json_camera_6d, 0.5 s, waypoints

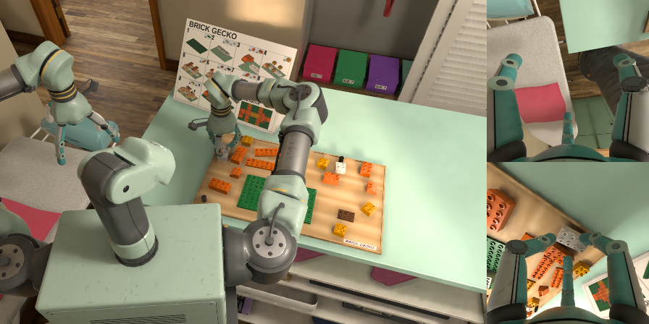R -68 -52 1241, -1 65 76, 20 -74 64, 43, tips 0 -30 147, 25 15 147, -25 15 147. L -422 -60 1010, -2 65 76, 100 -4 6, 142, tips 0 82 147, 71 -41 147, -71 -41 147. Base. Camera 970, 2 -65 -76
{"right": {"position": [-0.068, -0.052, 1.241], "rotation": [-0.981, -0.157, 0.117, 0.195, -0.742, 0.642], "gripper": 0.043, "thumb": [0.000, -0.030, 0.147], "index": [0.025, 0.015, 0.147], "middle": [-0.025, 0.015, 0.147]}, "left": {"position": [-0.422, -0.060, 1.010], "rotation": [-0.071, -0.758, 0.649, 0.997, -0.044, 0.058], "gripper": 0.142, "thumb": [0.000, 0.082, 0.147], "index": [0.071, -0.041, 0.147], "middle": [-0.071, -0.041, 0.147]}, "base": [0.000, 0.000, 0.000]}

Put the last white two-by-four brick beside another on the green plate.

{"right": {"position": [-0.067, -0.032, 1.265], "rotation": [-0.982, -0.155, 0.105, 0.187, -0.745, 0.641], "gripper": 0.033, "thumb": [0.000, -0.024, 0.147], "index": [0.021, 0.013, 0.147], "middle": [-0.021, 0.013, 0.147]}, "left": {"position": [-0.422, -0.060, 1.010], "rotation": [-0.071, -0.757, 0.650, 0.997, -0.044, 0.058], "gripper": 0.142, "thumb": [0.000, 0.082, 0.147], "index": [0.071, -0.041, 0.147], "middle": [-0.071, -0.041, 0.147]}, "base": [0.000, 0.000, 0.000]}
